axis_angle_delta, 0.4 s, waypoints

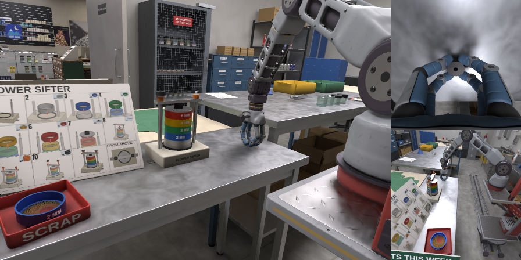R 812 -280 17, 0 0 -100, 100 2 0, 9, tips 19 -13 145, 18 12 145, -18 12 145, -18 -12 145. Base. Camera 115 541 382, 77 -57 -29, -58 -81 6

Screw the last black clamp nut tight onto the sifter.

position: 0.2 0.8 4.1; rotation: 0.00 0.00 1.00 4.9; gripper: 0.0; thumb: 0.0 0.6 -0.2; index: 0.0 -1.0 -0.3; middle: 0.0 -1.0 -0.4; ring: 0.0 1.0 -0.4
base: 0.0 0.0 0.0
